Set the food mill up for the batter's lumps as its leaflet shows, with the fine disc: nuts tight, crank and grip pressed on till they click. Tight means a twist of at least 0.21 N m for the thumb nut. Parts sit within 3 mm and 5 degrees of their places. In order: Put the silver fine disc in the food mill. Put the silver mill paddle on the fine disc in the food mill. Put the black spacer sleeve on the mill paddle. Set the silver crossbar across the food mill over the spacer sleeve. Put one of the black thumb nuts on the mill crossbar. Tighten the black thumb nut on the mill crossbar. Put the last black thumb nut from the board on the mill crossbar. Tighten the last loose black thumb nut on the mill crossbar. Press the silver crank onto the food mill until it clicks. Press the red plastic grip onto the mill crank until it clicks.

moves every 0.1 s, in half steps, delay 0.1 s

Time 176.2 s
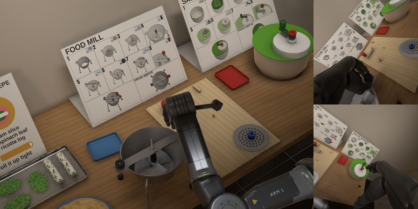C544 R617728576500600500459500591096t515488623i521606624m504606625r487607622l472604602e694719572 L505792521500600500499500400020t515471624i521435626m504438626r488443622l472441609e529773431

L506498499500528500500t501500500i500499500m500499500
L505498497500474500500t501500500i500498500r500499500l500499500
L503498498500428500500t501501500i500497500m500497500r500497500l500497500
L503498498500404500500t501501500i500497500m500497500r500496500l500496500
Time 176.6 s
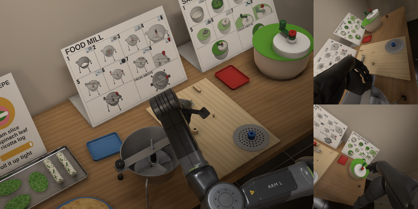C544 R617728576500600500459500591096t515488623i521606624m504606625r487607622l472604602e694719572 L505792522500600500476500403023t514474625i521434626m503437626r488442622l472441609e528770434

L503496498500398500500t500504500i500495500m500495500r500494500l500494500
L503496501501398502500m500493500r500491500l500491500
L501496502501398502500t500502500i500498500m500495499r500491500l500490500
L501496502500398500500m500498499
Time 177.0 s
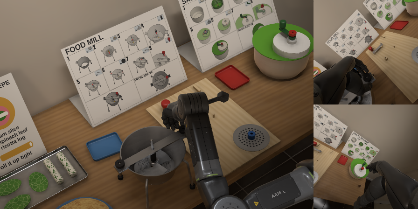C544 R617728576500600500459500591096t515488623i521606624m504606625r487607622l472604602e693719572 L506792521500600500547500412031t515477625i521429626m503431626r488436622l472434609e530775429

L503496501500398500500i500501500
L503498501498400501500
L503498501498400501500m501501500l501500500e485440568
L502498499498398501500
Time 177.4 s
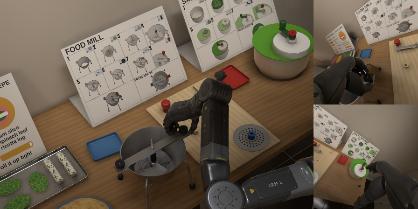C544 R617728576500600500459500591096t515488623i521606624m504606625r487607622l472604602e693719572 L505792521500600500595500468033t515477625i521429626m503429625r488429622l472427609e526767438

L502494499498398501500m500501500e492434580
L503500501497408499500e501432574
L502494499498416501500e510424564
L503494498500418500500e519418559
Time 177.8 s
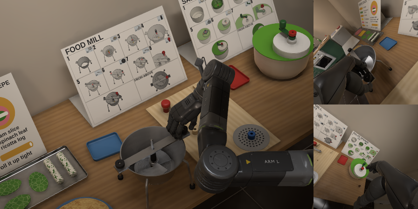C544 R617728576500600500459500591096t515488623i521606624m504606625r487607622l472604602e693719572 L505793522500600500592500539032t515477625i521430626m504430625r488429622l473427609e524753453

L502494496500410500500e526418566
L502496496500410500500t500495500i500505500m500504500r500505500l500504500e526434566
L503496501500436500500t500494500i500506500m500505500r500506500l500505500
L503498501500466500500i500507500r500506500l500505500e508486525
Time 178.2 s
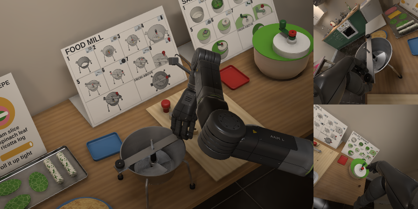C544 R617728576500600500459500591096t515488623i521606624m504606625r487607622l472604602e693719572 L506792521500600500550500587030t515476625i521431626m504431625r488430622l473428609e529737467

L502498499500486500500t500495500i500502500m500505500r500506500l500505500
L502496499500494500500t501500499m500505500r500506500l500505500
Li500501499m500505500r500506500l500505500
Lt501496499i500504499m501500500l500505500
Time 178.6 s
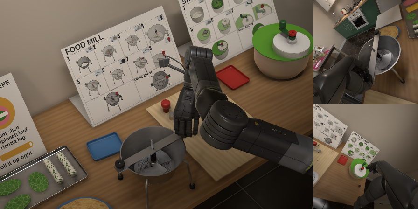C544 R617728576500600500459500591096t515488623i521606624m504606625r487607622l472604602e693719572 L505792521500600500535500594023t514473625i521434626m504437625r488439622l473435609e530735470

Lt501490498i500506498m500500499
Lt501485497i500508498m500502499
L503498498500514500500t502484497i499509498m500504499
L503498498500552500500m500504499e488520465
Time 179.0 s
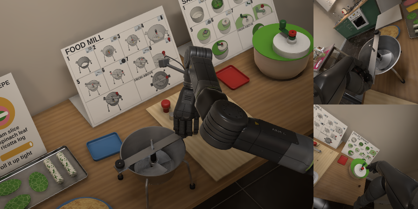C544 R617728576500600500459500591096t515488623i521606624m504606625r487607622l472604602e693719572 L505792522500600500535500594021t514472624i521435626m504436625r488442622l473440609e530735470

L503498498500584500500t501489497i499508498m500503498e479544438
L501498497500598500500t500490497i500510497e476564426
L501498497500604500500t499489496e479578419
L502498499500604500500t500486496i500510497m501503499
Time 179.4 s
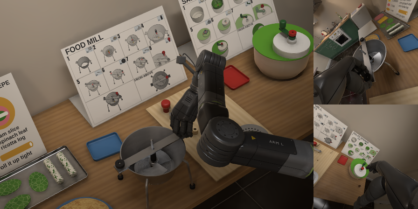C544 R617728576500600500459500591096t515488623i521606624m504606625r487607622l472604602e693719572 L506792521500600500577500563020t515471625i521434626m503437625r488442622l473440609e527744459

L504498500501602502500e494584417
L504498500501602502500i499509498
L503498498500600500500
L503498498500602500500
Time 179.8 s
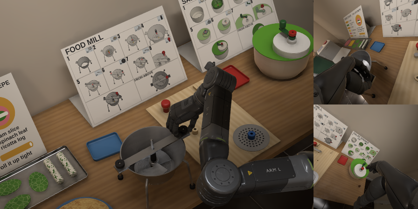C544 R617728576500600500459500591096t515488623i521606624m504606625r487607622l472604602e693719572 L505792521500600500600500492020t514471624i522435626m504437625r488442622l473440609e525761442

L503498498500602500500
L502498499500602500500
L503498501500602500500
L504498500500602500500
